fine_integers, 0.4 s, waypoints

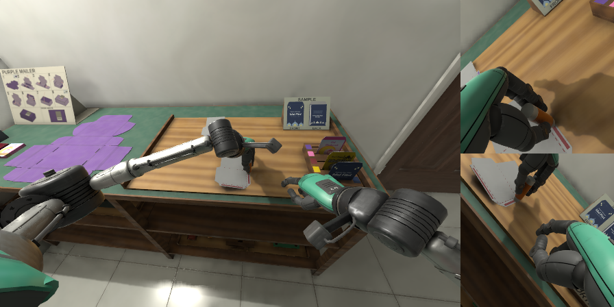R 449 -47 815, 14 10 -98, 82 54 18, 0, tips 32 78 94, 28 110 121, 5 40 64, -10 37 58, -22 37 55. L 556 112 809, 4 -7 -100, -100 -1 -4, 12, tips 16 -32 124, 21 -59 127, 4 -58 126, -21 -132 109, -20 -37 55. Base. Head 18 29. Camera 189 28 1205, 69 27 -67, 30 -95 -7
44864,-4664,81467,14466,26883,2449,0,3232,7769,9420,2834,10953,12111,521,4013,6407,-975,3732,5846,-2203,3736,5459,55614,11153,80912,22108,-21959,1272,1172,1558,-3164,12386,2114,-5916,12694,396,-5755,12558,-2092,-13245,10941,-2044,-3728,5468,0,0,0,3153,5109

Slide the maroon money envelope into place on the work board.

44884,-4657,81477,14466,26882,2448,0,3224,7770,9413,2882,10934,12103,518,3979,6443,-978,3736,5840,-2171,3658,5497,54668,10895,80676,21378,-22567,1231,0,1651,-4289,12070,2056,-5074,12390,409,-5292,12328,-2090,-13313,10928,-2017,-3670,5531,-4,-9,-1,3147,5110
